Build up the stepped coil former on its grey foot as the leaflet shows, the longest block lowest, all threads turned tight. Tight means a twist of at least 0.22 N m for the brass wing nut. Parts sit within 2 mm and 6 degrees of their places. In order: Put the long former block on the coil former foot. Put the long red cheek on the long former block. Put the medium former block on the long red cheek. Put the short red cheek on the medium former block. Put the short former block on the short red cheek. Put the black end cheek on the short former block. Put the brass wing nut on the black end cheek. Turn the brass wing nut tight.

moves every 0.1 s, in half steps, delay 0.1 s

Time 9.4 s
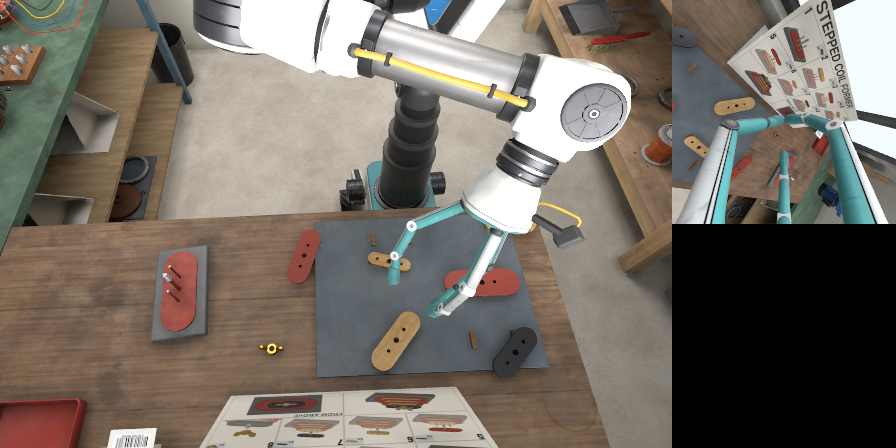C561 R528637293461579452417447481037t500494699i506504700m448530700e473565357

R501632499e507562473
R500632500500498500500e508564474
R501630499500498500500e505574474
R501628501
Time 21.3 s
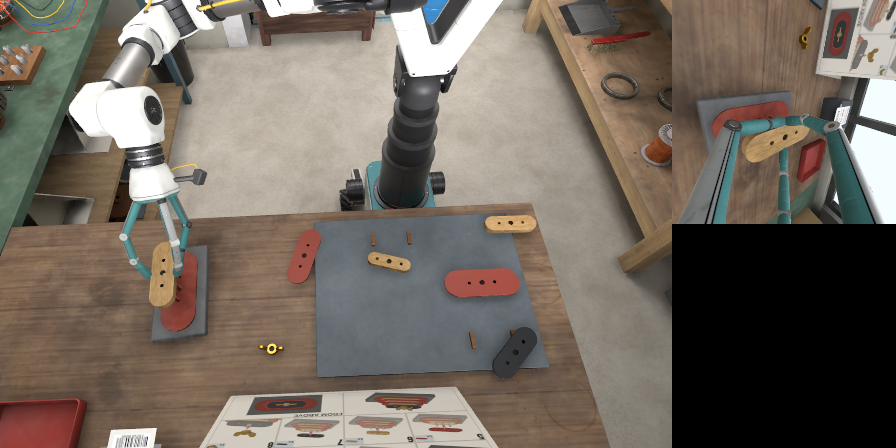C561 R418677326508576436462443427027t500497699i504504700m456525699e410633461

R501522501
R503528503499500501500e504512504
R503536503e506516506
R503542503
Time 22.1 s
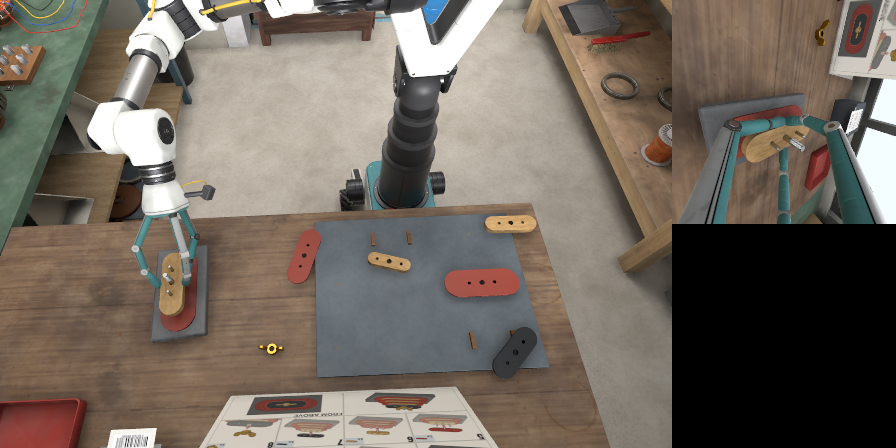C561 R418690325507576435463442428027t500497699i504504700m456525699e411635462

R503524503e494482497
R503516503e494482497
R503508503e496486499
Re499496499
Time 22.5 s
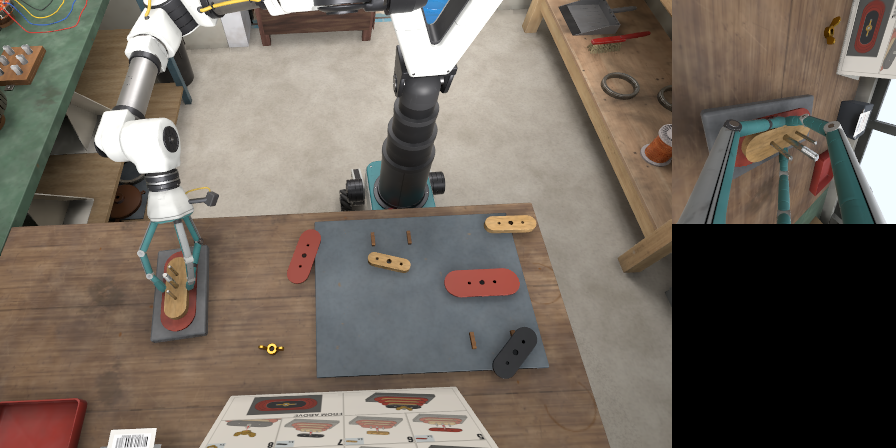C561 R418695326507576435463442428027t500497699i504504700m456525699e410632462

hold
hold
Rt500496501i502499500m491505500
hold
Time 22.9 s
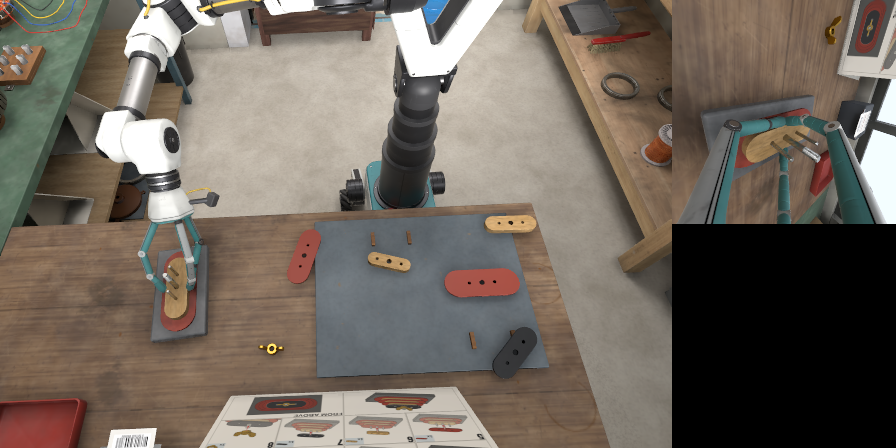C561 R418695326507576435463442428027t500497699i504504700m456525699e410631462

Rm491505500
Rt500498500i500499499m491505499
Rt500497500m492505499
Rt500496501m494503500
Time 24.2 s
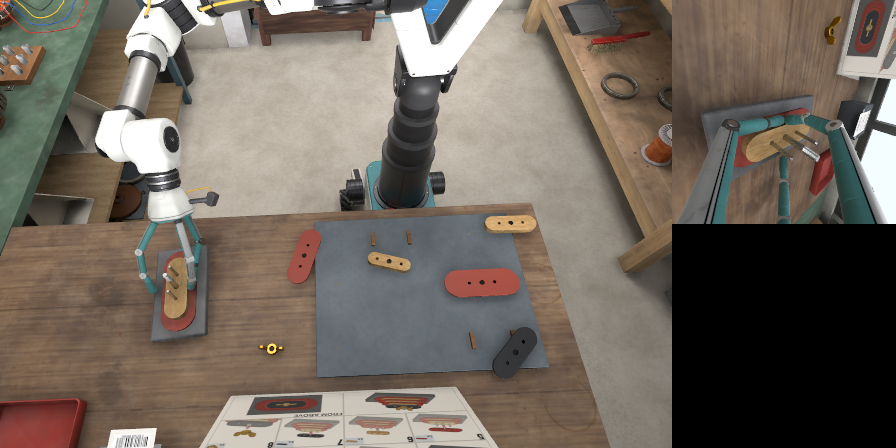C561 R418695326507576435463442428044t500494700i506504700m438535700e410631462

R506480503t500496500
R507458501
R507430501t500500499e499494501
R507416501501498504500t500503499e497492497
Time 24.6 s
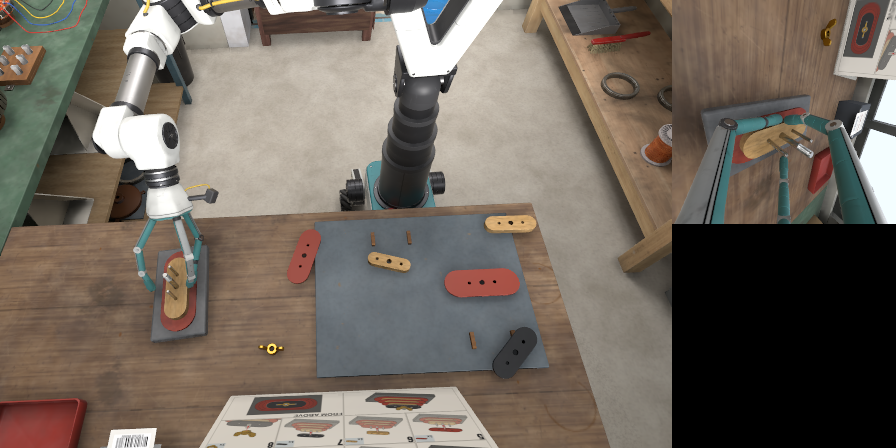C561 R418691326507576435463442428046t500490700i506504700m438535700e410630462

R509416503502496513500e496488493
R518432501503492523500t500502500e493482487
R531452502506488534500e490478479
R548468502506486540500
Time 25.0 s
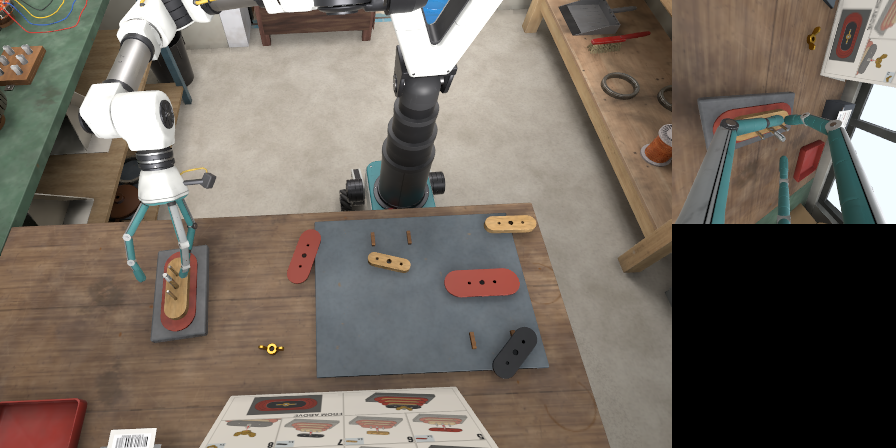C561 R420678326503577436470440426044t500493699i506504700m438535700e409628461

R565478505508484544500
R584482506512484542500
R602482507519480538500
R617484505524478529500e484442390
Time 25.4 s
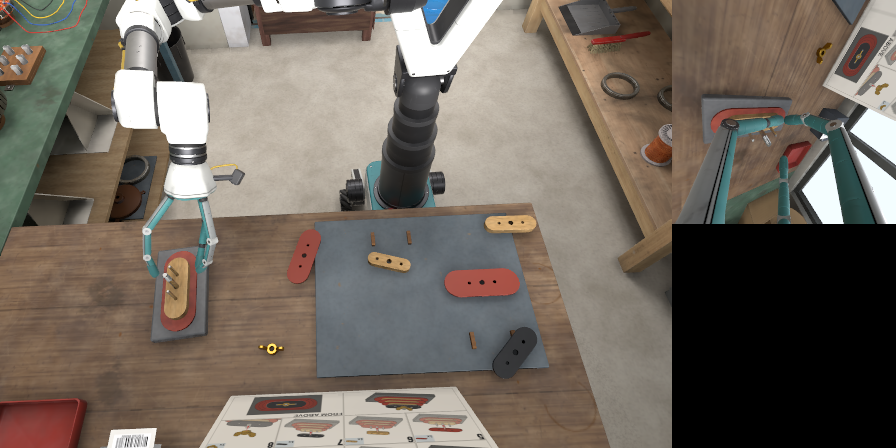C561 R430675327489579440493439421044t500493700i506504700m438535700e406622455

R627484507529476522500e491436371
R633486507533476515500
R634488508533474509500
R637492508531474502500
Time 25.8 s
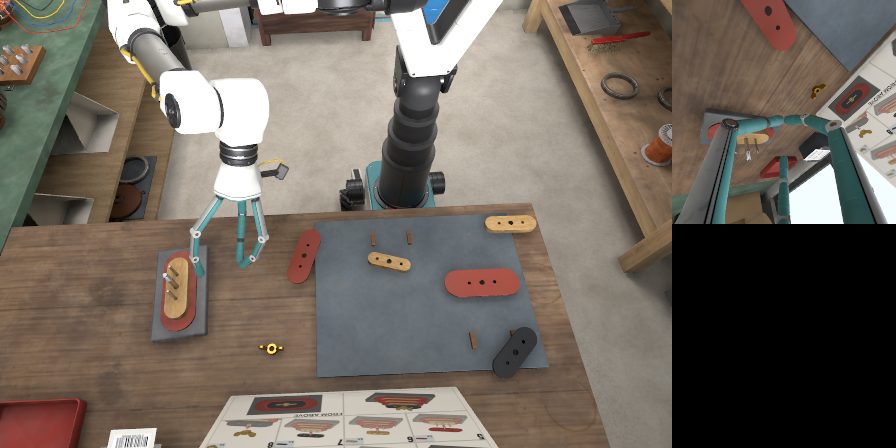C561 R452673328486587453512454412044t500493700i506504700m438535700e404611433

R636494509527472498500e529442378
R635494511524474495500e535444389
R635496511518474495500e541450395
R635498511515474496500e545458399
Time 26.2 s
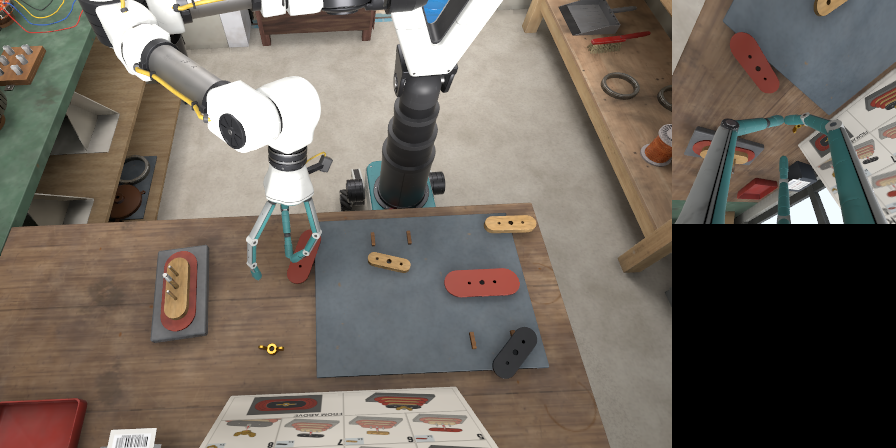C561 R475673330492593465526468409044t500493700i506504700m438535700e409600410

R635500511511472494500e554462404
R635502511508474494500
R633504512504474496500
R635504514503474497500
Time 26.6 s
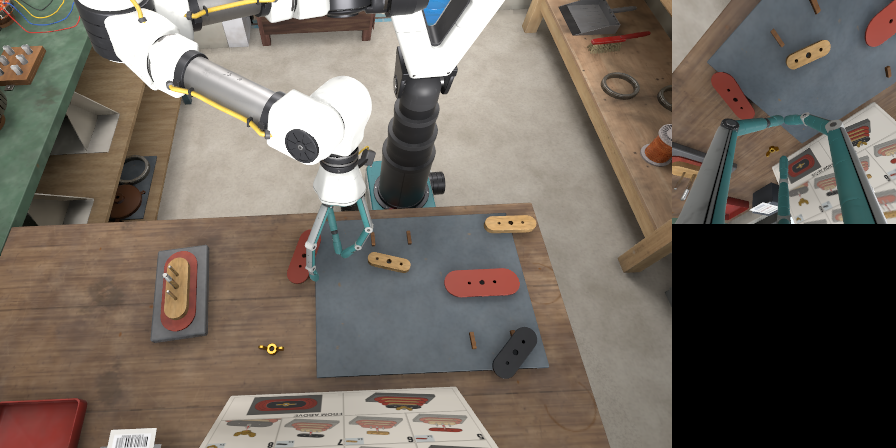C561 R499674332499596471540473412044t500493700i506504700m438535700e418592391

R636508515501472496500
R636510512501472496500e581482414
R635512511503472497500
R635514511504470499500
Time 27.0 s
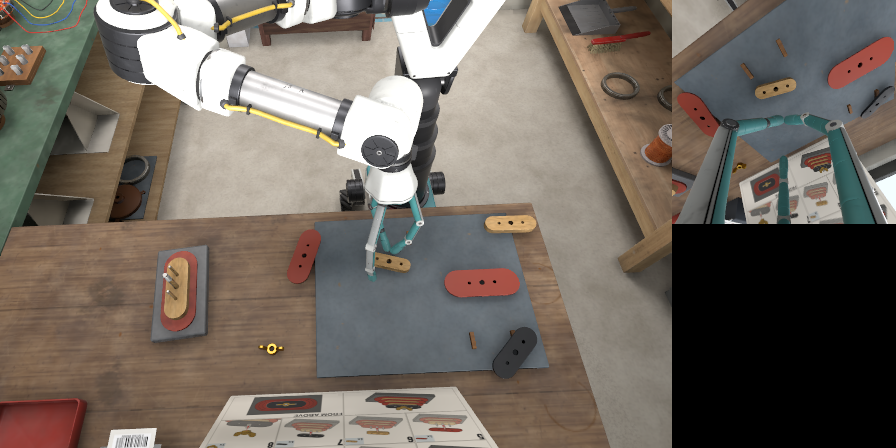C561 R523675334505596472553474419044t500493700i506504700m438535700e432587374

R635518511506468500500
R633522509509466503500e609508425
R630524509513464504500e616512432
R620530508517464508500e615518439
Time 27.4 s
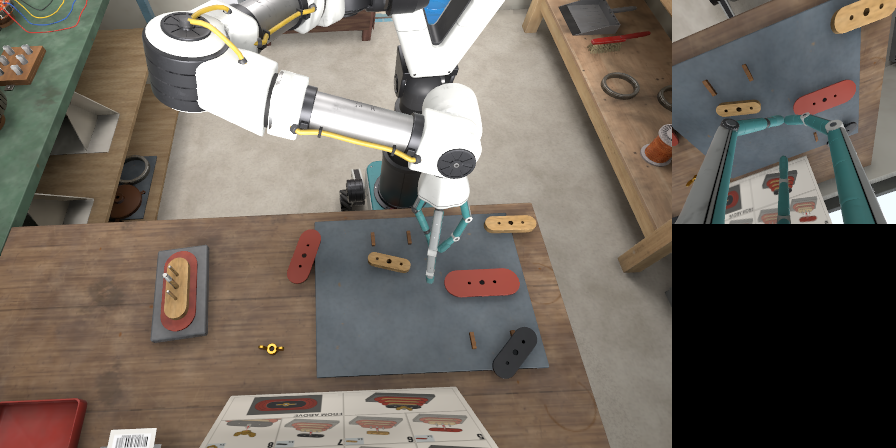C561 R546679335509597478568478430044t500493700i506504700m438535700e452586359

R605534507521464512500e610528448
R581536503523466514500e596532459
R557532502521470512500
R533528501517476511500
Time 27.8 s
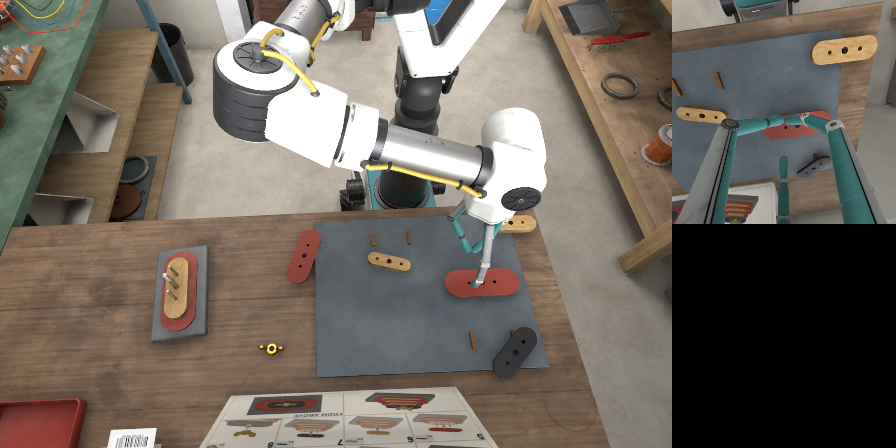C561 R563685337504600492582492444044t500493700i506504700m438535700e472589349

R518524501511482508500
R507520501507488504500
R504516501
R501510501
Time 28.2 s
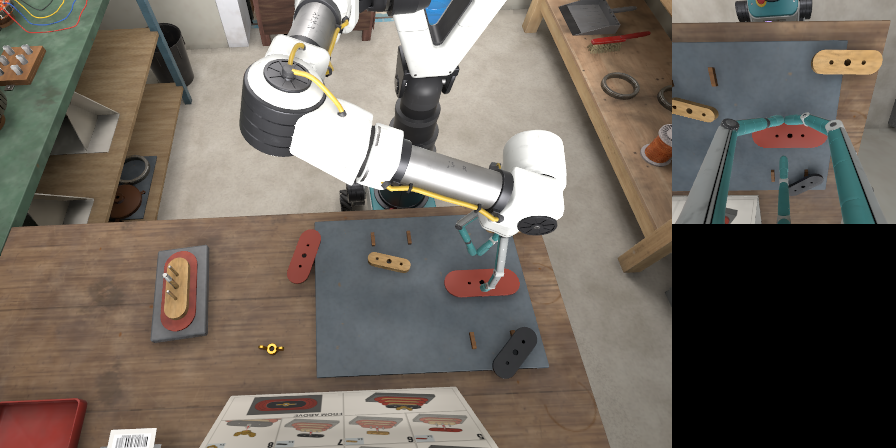C561 R565690337500600500588500452044t500493700i506504700m438535700e480593346

hold
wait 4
R500498503
hold
hold
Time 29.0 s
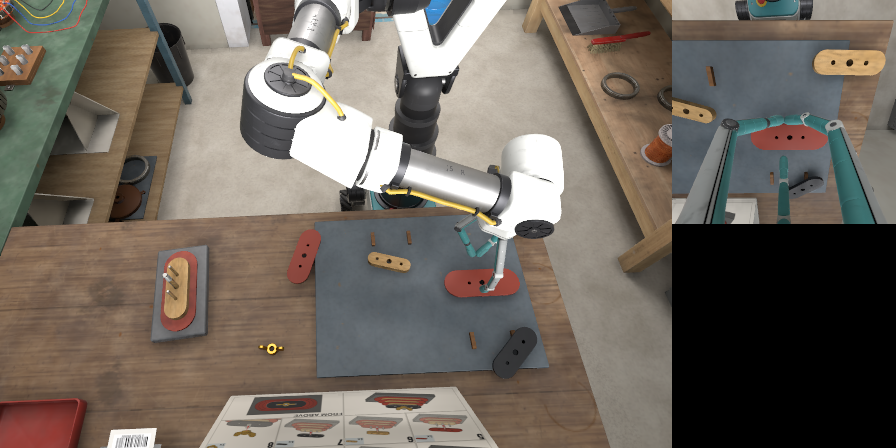C561 R565691337500600500588500453044t500493700i506504700m438535700e480595346

hold
R501502499
R500506497
R501510493
R501512490
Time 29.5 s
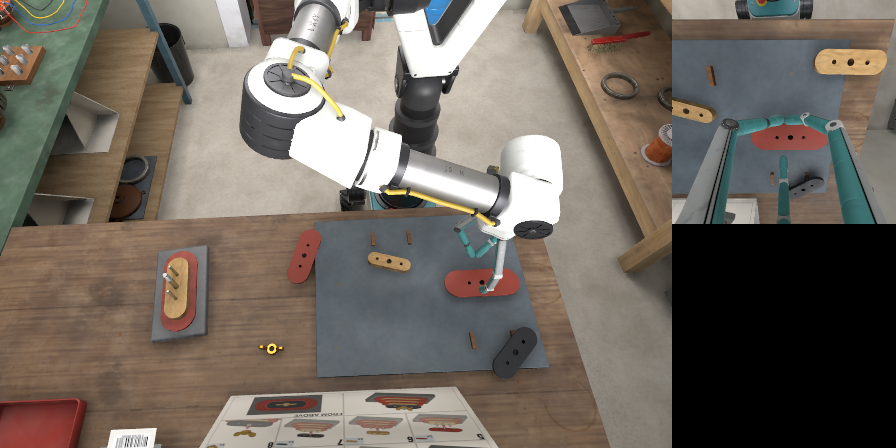C561 R565691337500600500588500453044t500493700i506504700m438535700e480595346

R503520489500498503500
R501528487
R501530490
R501524496
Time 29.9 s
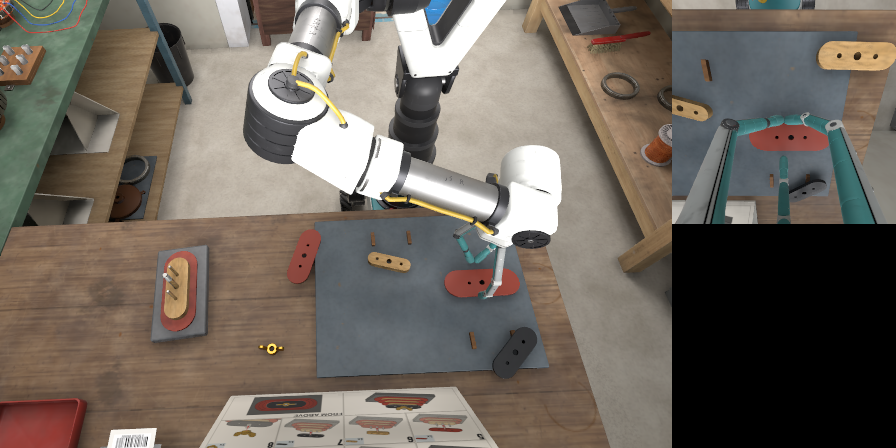C561 R565695335499600501588501453044t500493700i506504700m438535700e481597345

R501518501
R503512503
hold
hold
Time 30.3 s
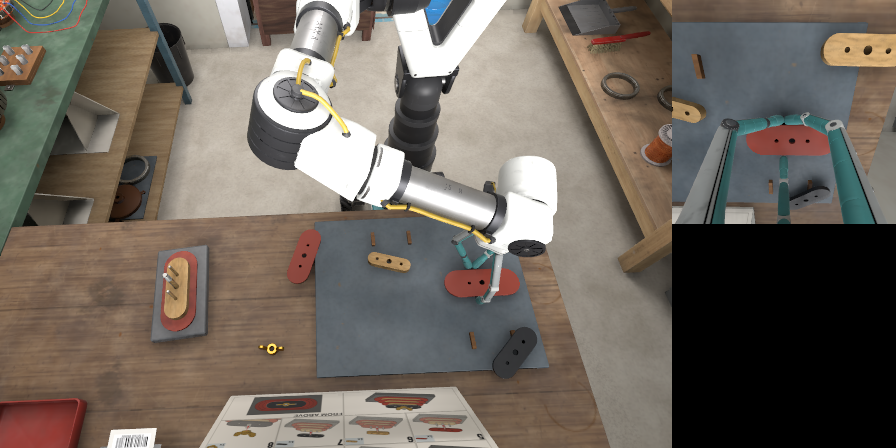C561 R565699334499600500588501453044t500493700i506504700m438535700e482599345

hold
R501498501t500503500i498498500m502499500
Rt500504500i496498500m504498500
Rt500504500
Rm504498500
Rm504498500
Rt500503499i497497498m501500500
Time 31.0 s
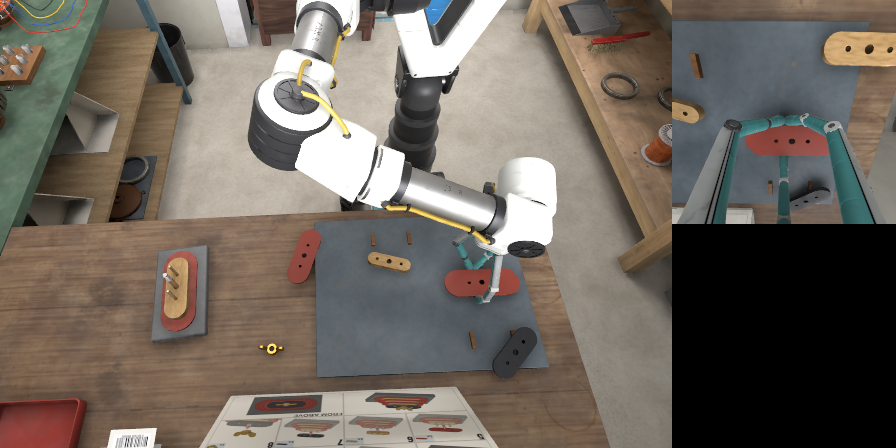C561 R565699334499600500588501453040t500495700i504504701m441534700e482600345

Rt500508497i491493496m508496501
Rt500513494i484489492m515492500
Rt500516493i481487490m519489500
hold
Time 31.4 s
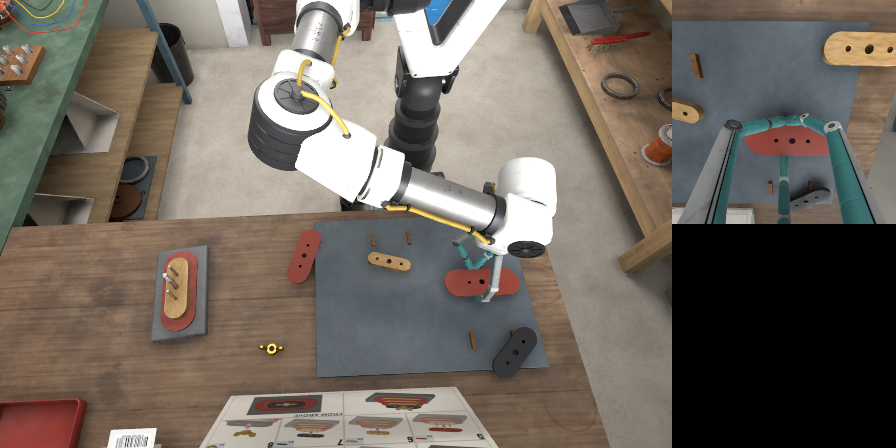C561 R565699334499600500588501453036t500497699i504504700m443533700e482600345

Rt500514494
Rm518490500
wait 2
R501494501
R501488501
R500480503499502499500
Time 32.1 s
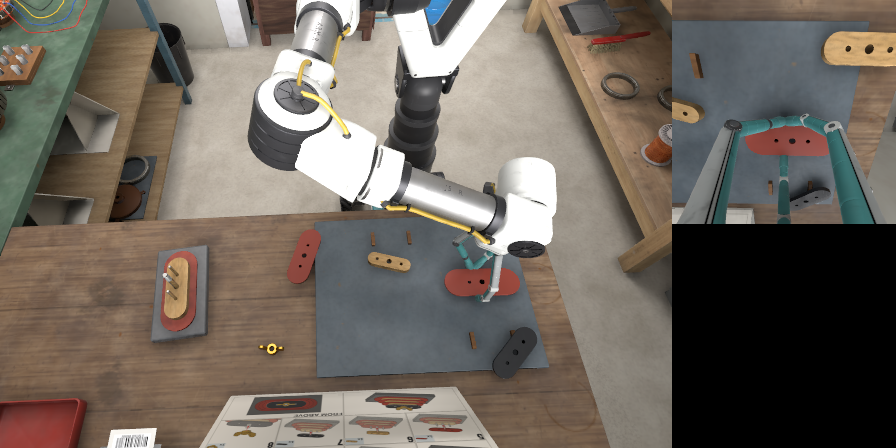C561 R565699334499600500588501453036t500498699i504504700m443532700e482600345

R500472503497504497500
R494462506491510494500
R486450506486518492500
R468438505481526488500
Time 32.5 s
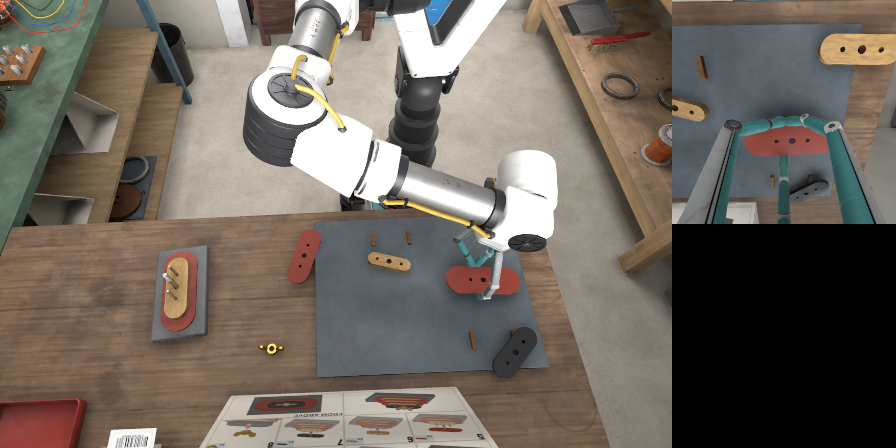C561 R565695334501600499587499451036t500498699i504504700m443532700e480597346

R448432505479530485500e416448535
R424432504477534486500
R404436504479534488500
R388442503483534489500
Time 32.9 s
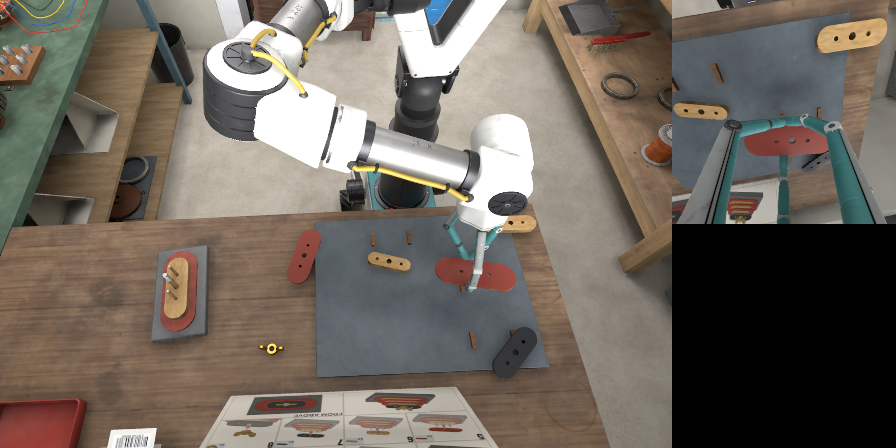C561 R557684333508599485577485438036t500498699i504504700m443532700e466589351

R380448500487532493500
R378456499491532497500
R377462498494530500500e395498582
R377468498496528501500e398502588
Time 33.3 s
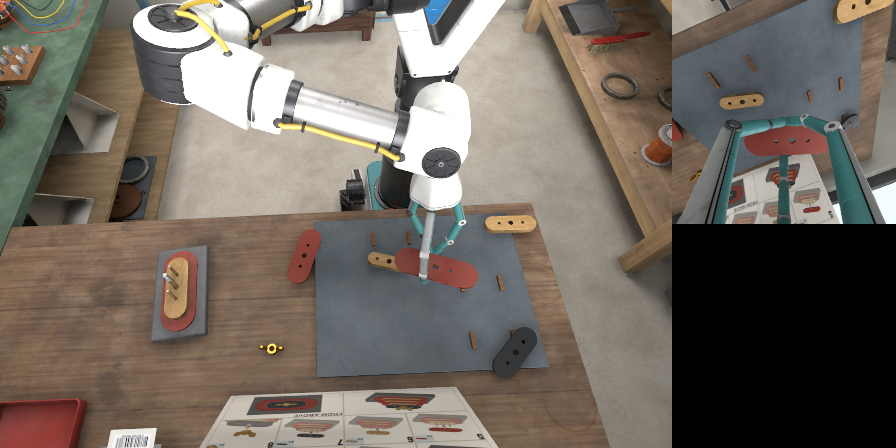C561 R537675332509596475563475426036t500498699i504504700m443532700e445585364

R374470498497526503500e407510590
R373474499499526504500e412514593
R371478498499526504500
R373480496499526504500
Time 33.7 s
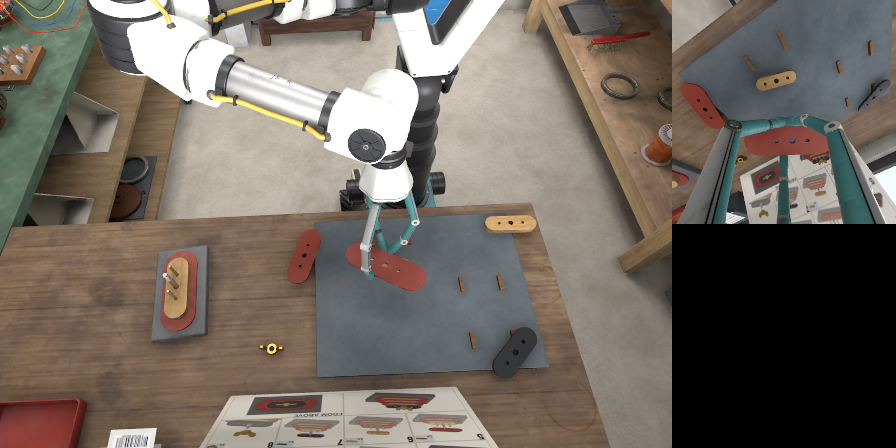C561 R511670331504596472548473417036t500498699i504504700m443532700e425587383

R371482498497526506500
R371484498494524506500
R373486499492524506500
R373488499489524506500
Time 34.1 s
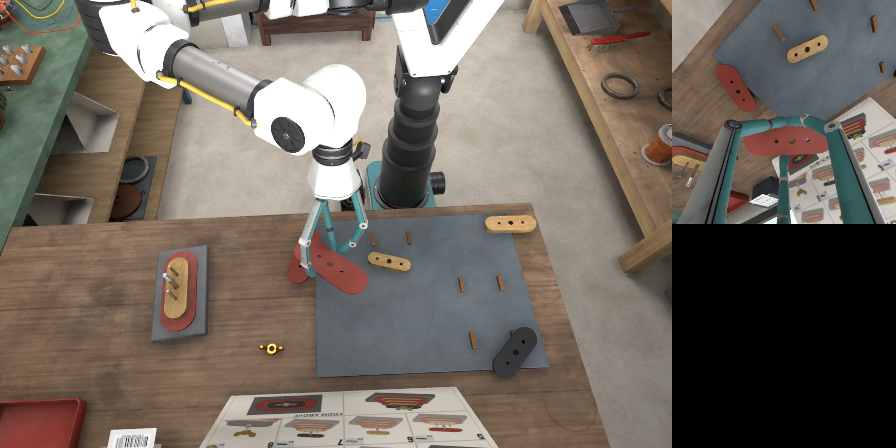C561 R491667330498595470537473411036t500498699i504504700m443532700e416592396

R373490499487526507500
R371492498486526509500
R371494498487526510500
R371496498489526509500
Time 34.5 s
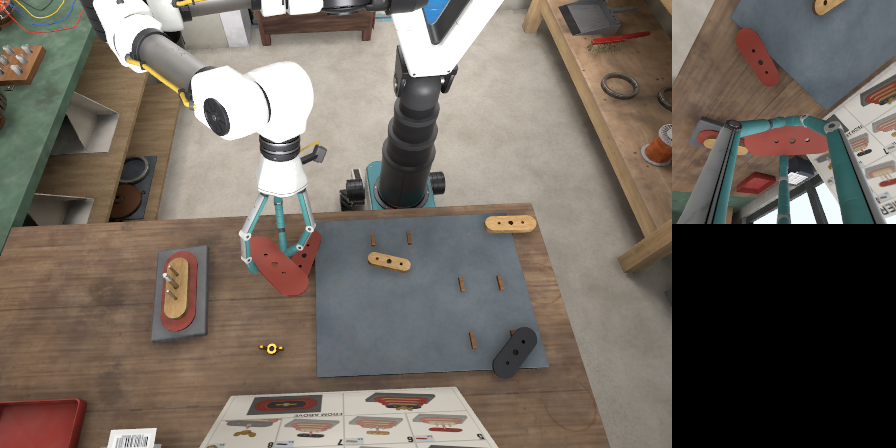C561 R468666329490593464525468409036t500498699i504504700m443532700e408600413

R373496496493528507500
R373500496496528504500
R373500496499530501500e495532557
R374502495507530496500e496524538
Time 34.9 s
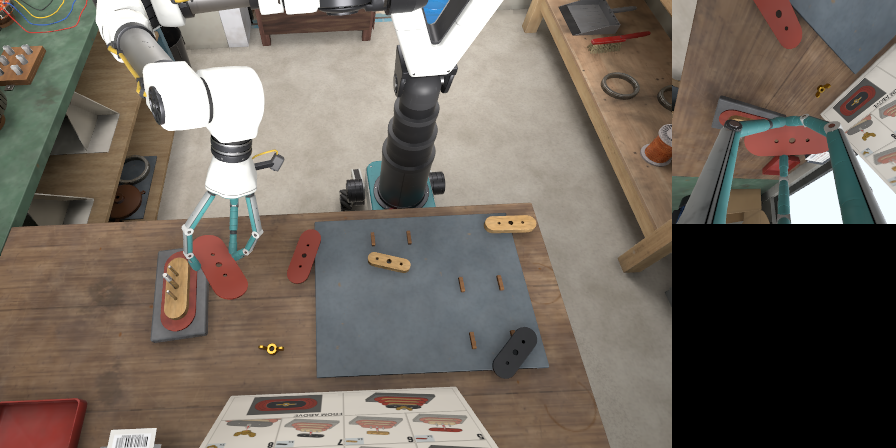C561 R445666328481591462511464407036t500498699i504504700m443532700e405607426

R381502493514530488500e500512514
R395504490522530483500e501496490
R409506490525528480500
R426506493528528477500
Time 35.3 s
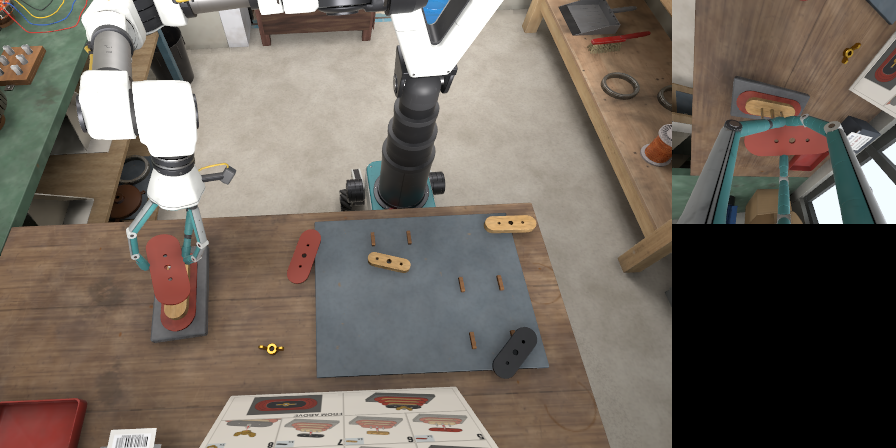C561 R423667328481594472493471405036t500498699i504504700m443532700e404609430

R440508492528528477500
R455508495525526480500
R469506495520522483500
R482506499514518488500
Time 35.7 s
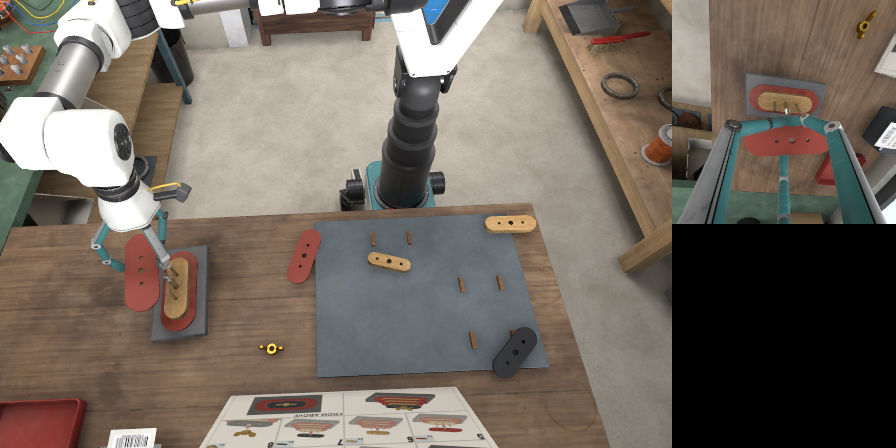C561 R412669327492599491474489404036t500498699i504504700m443532700e406605422

R490504499511514491500
hold
R500500500504504499500
R501498501501502499500
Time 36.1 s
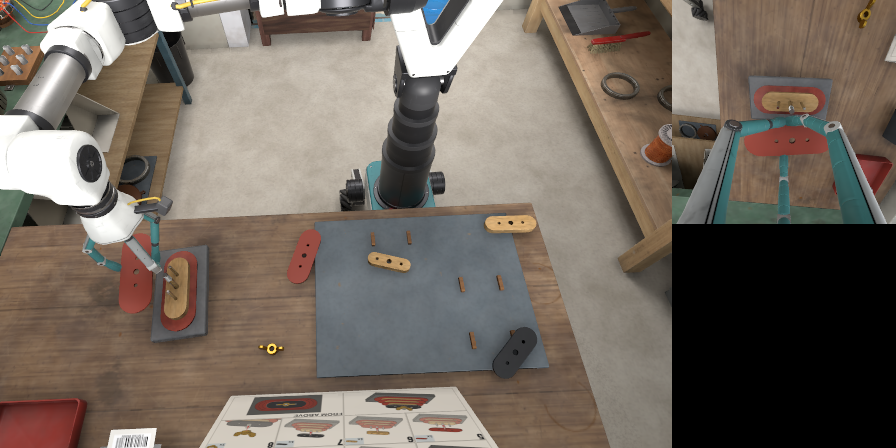C561 R410671327498600500465499406036t500498699i504504700m443532700e407603417

hold
R503496503
hold
hold
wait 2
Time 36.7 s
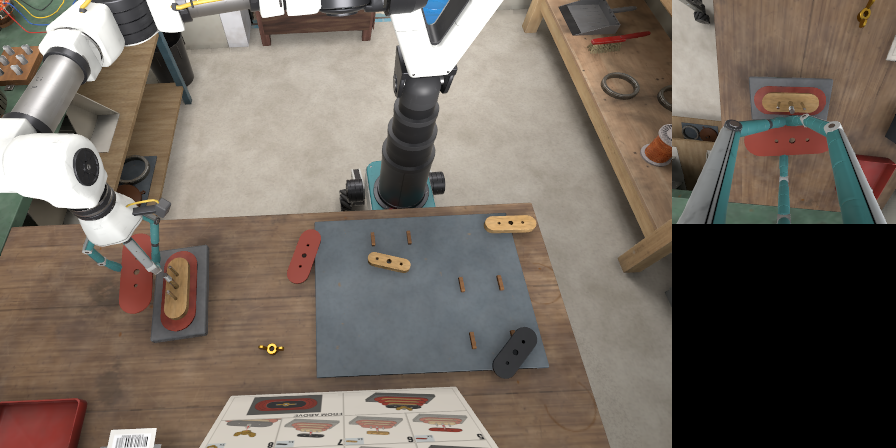C561 R410671327499600500464500407036t500498699i504504700m443532700e407603416

R503496503
hold
hold
R503496503
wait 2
R510498504499500499500
R517502505496500499500
R526508508493500499500
R530512509490500499500
R533512509490500499500
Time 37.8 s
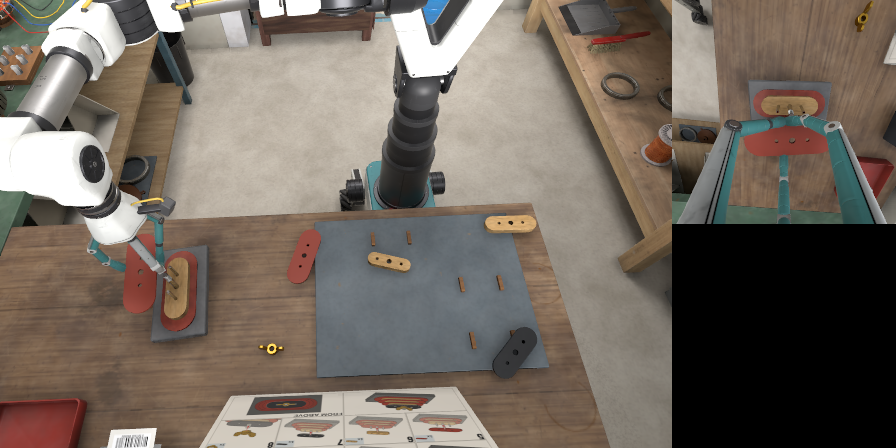C561 R412672327499600499464498407036t500498699i504504700m443532700e406604418

R533512509489500497500
R530512509490500499500
R526512508491500497500
R518510507
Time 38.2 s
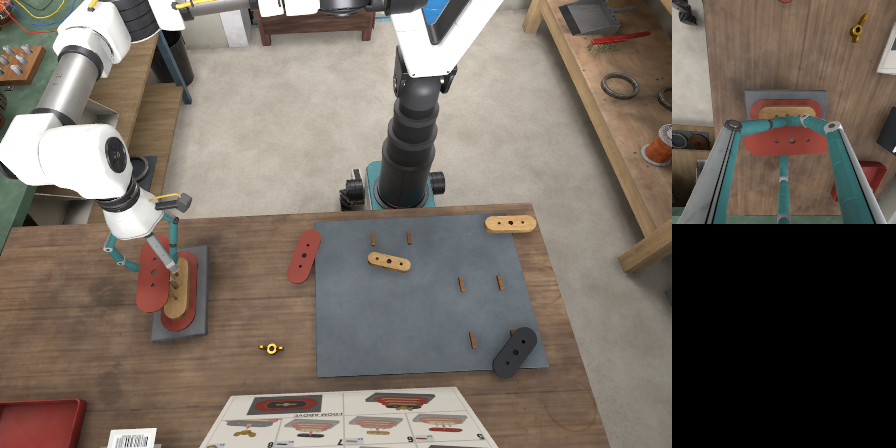C561 R417674328500600492464493407036t500498699i504504700m443532700e405606423

R514508505496500499500
R509508503
R506506503
R503506503
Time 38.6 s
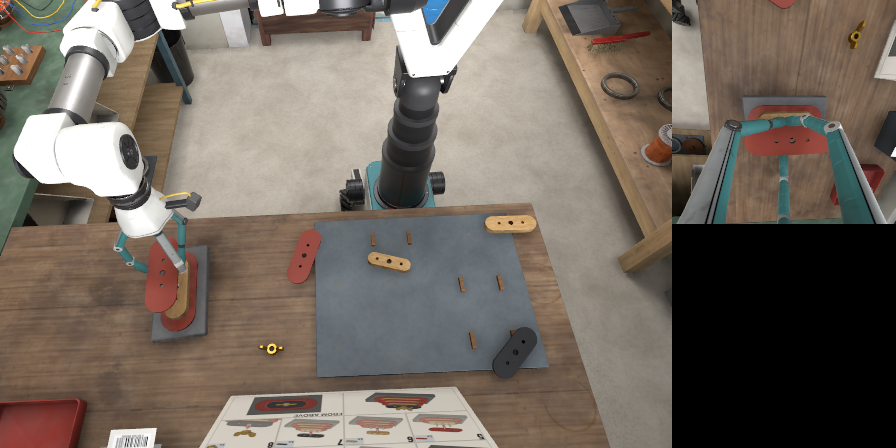C561 R420677329501599490464491407036t500498699i504504700m443532700e405607425

R501506504
R500506503
R501504501
R501502501
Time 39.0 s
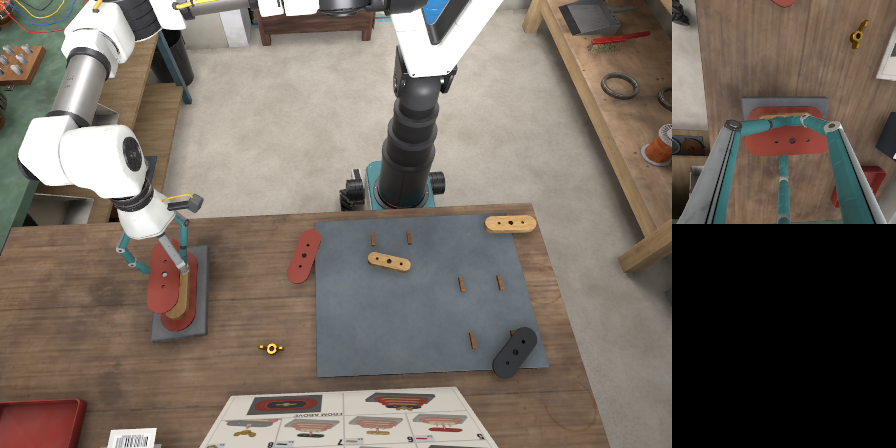C561 R420678329501599489464490407036t500498699i504504700m443532700e405607425

hold
hold
hold
R503504503
R503510503
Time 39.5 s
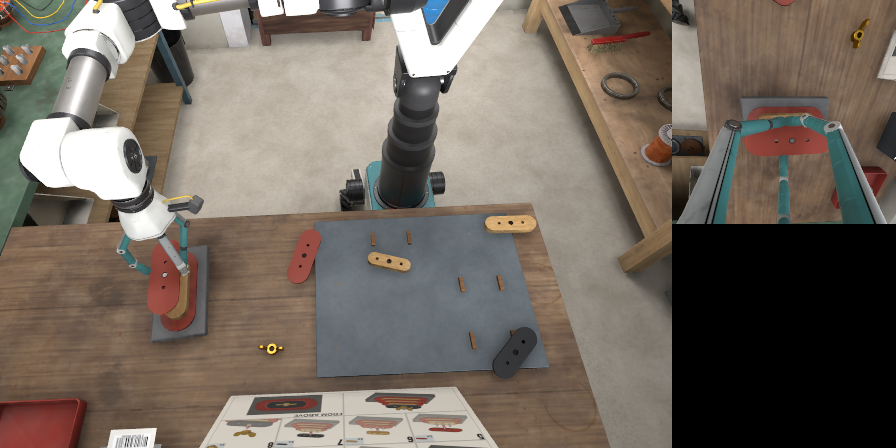C561 R420679329501599489464490407036t500498699i504504700m443532700e405607425

R503516503500500503500
R503520503
R503528503
R501534501500500500500
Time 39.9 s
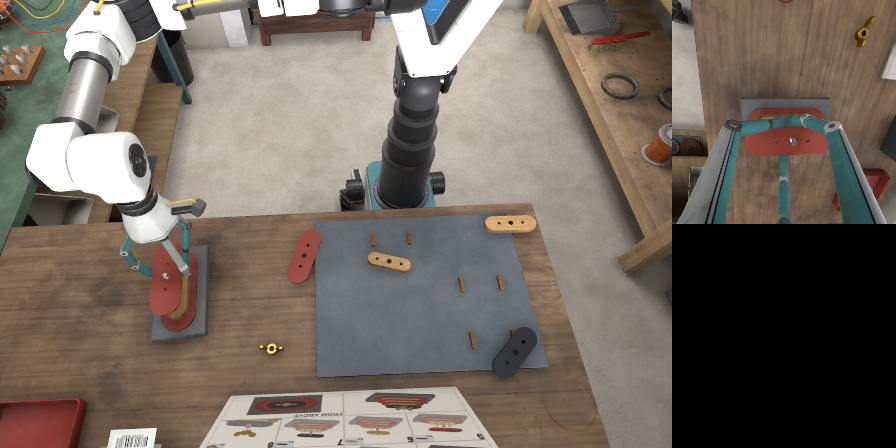C561 R420682329500599490464490407036t500498699i504504700m443532700e405607425

R500538503
R501538501
R503534503
R503528503
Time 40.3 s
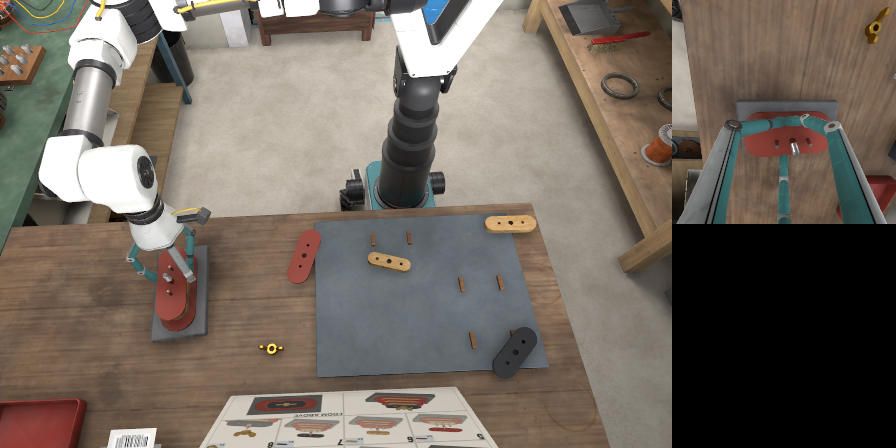C561 R419689329500599490464491407036t500498699i503504700m443532700e405608424

R503520503
R503512503
R503506503
hold
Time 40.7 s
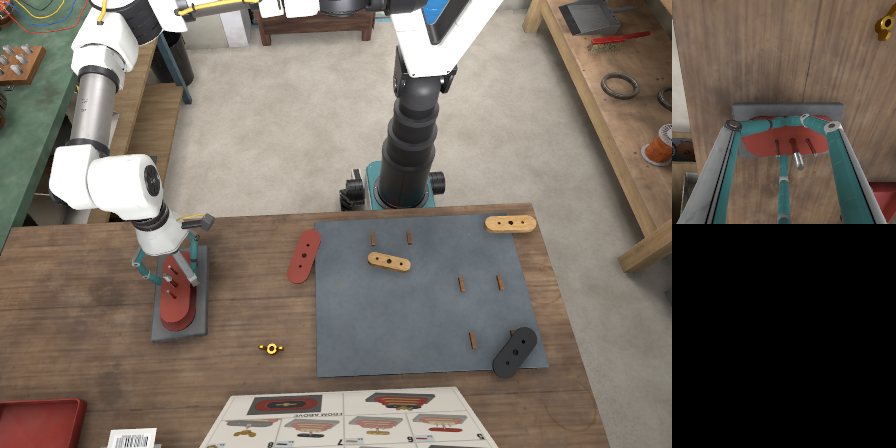C561 R420693329500599490464491407036t500498699i503504700m443532700e405608424

hold
hold
Rt500496501i502499500m493504500
Rm491505499
Rm491505499
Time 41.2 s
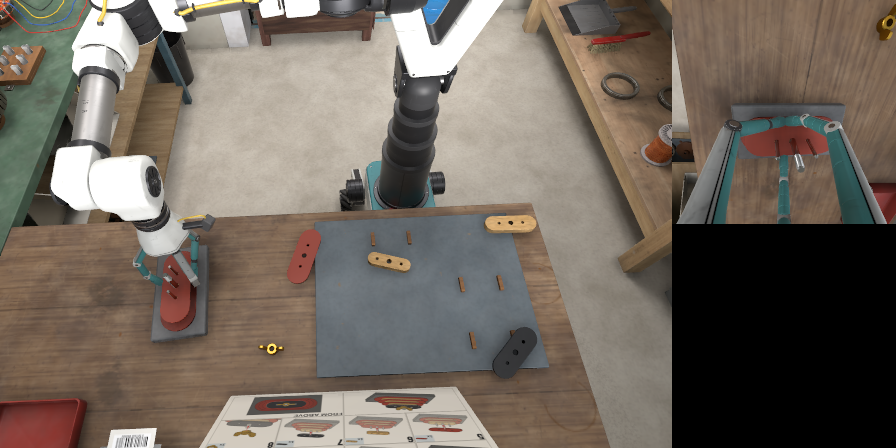C561 R420694329500599490464490407038t500497699i504504700m442533700e405608424

Rm494504499
R501496501i500499499m498501500
Rm500500501
hold
hold
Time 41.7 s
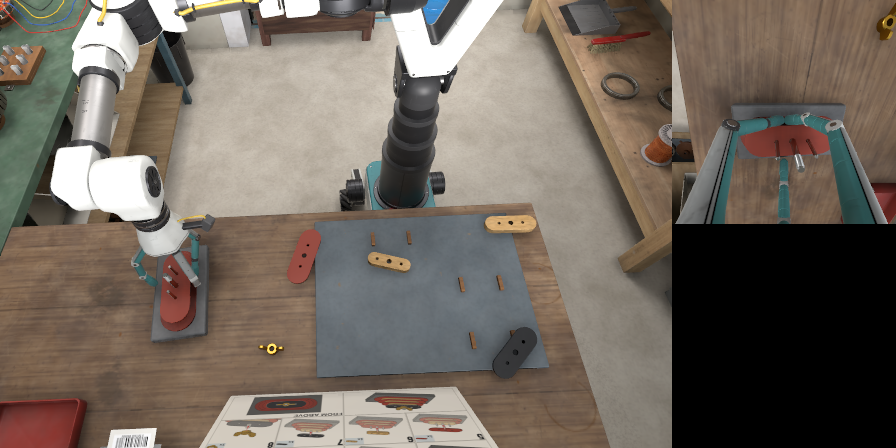C561 R419694329500599490464490407047t500494700i506504700m434538700e405608424

hold
R506482503
R509466503
R507440504
R504422504
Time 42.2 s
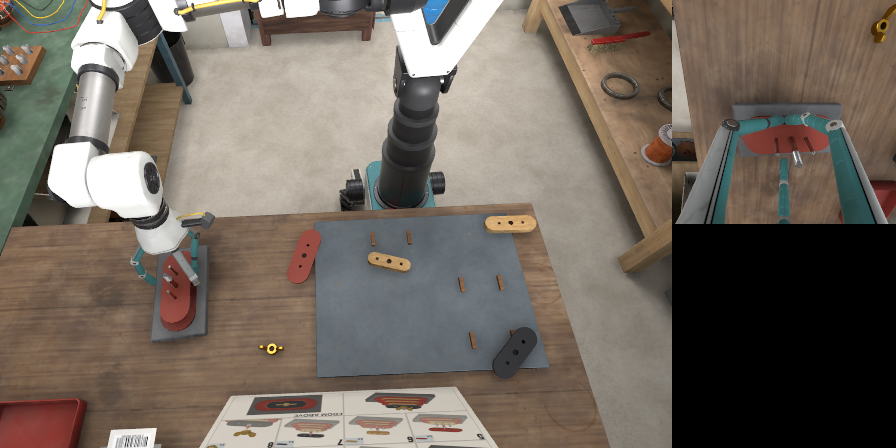C561 R420689329500599489464490407047t500494700i506504700m434538700e405608424

R509422506493510504500
R516434507486520509500
R533454512480528512500
R550466515475532512500
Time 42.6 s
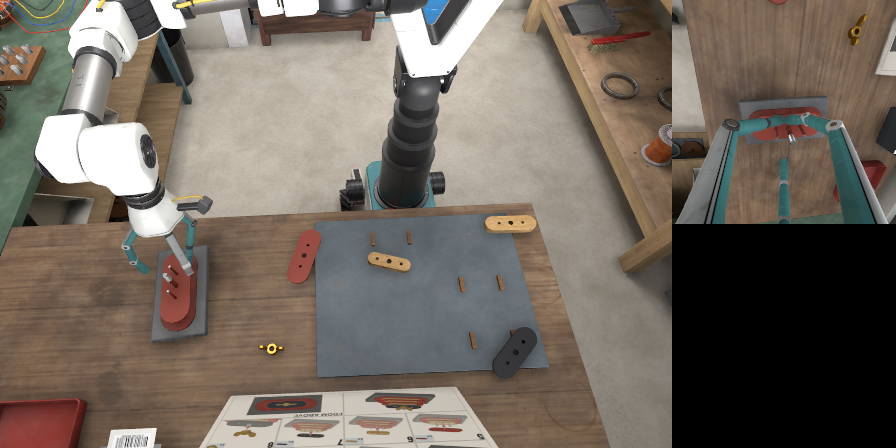C561 R421679329496599485458484411047t500494700i506504700m434538700e405608427

R577476519473536510500
R598480523473538505500
R618482525480540497500e501504493
R629484525486538489500e505492472
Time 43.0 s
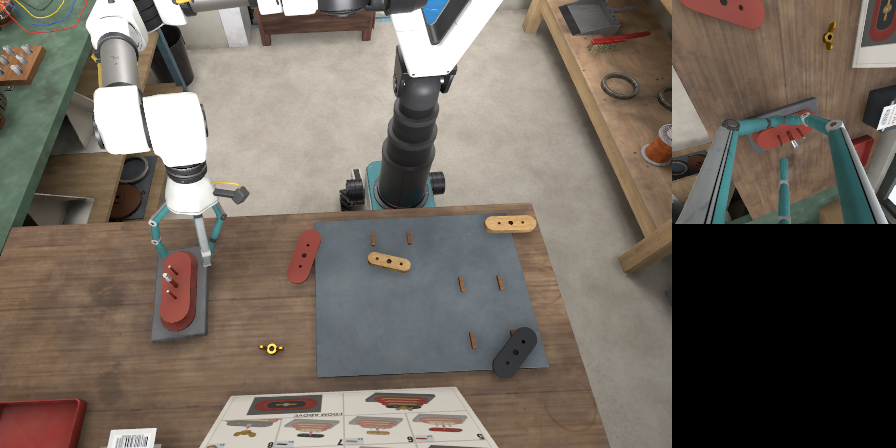C561 R434674331486595471441469425047t500494700i506504700m434538700e404609431

R636486524494536483500
R639488523501532479500
R638492525508530477500
R638494522511528477500
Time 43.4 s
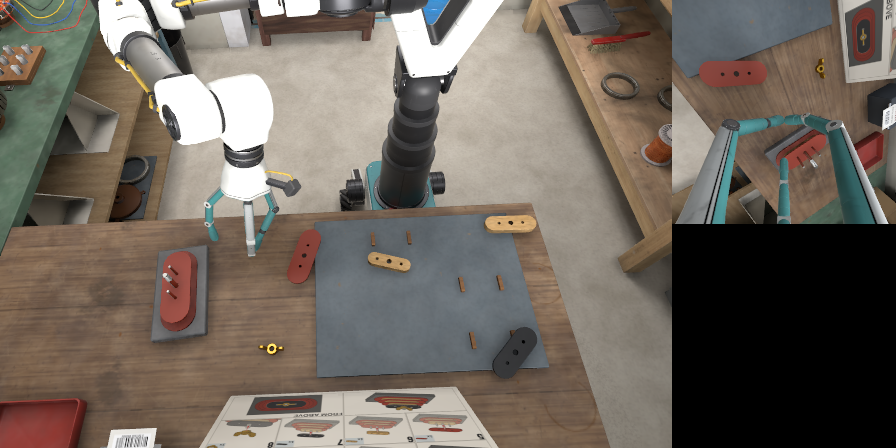C561 R457672335489595470424473440047t500494700i506504700m434538700e405606423

R638494522514528480500
R639494523515528481500
R639494523514526483500
R639498523514526486500
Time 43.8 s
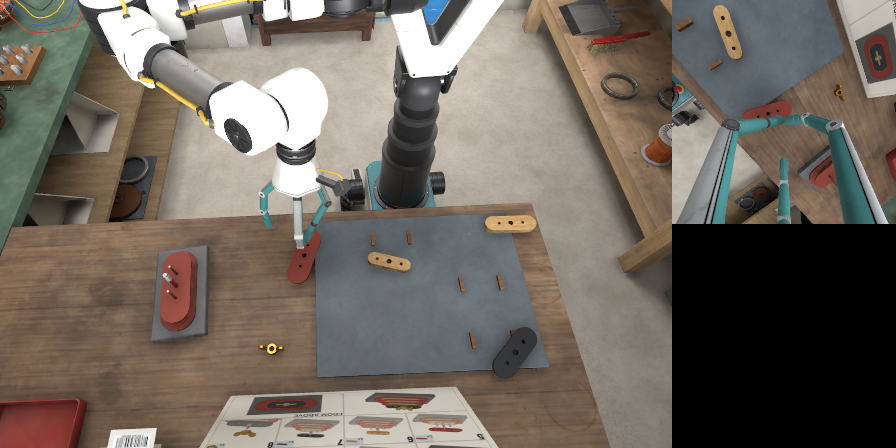C561 R481672339496598479413486453047t500494700i506504700m434538700e410601406

R639500523511526486500
R640500525510526487500
R640502525507526490500
R639502526504526490500
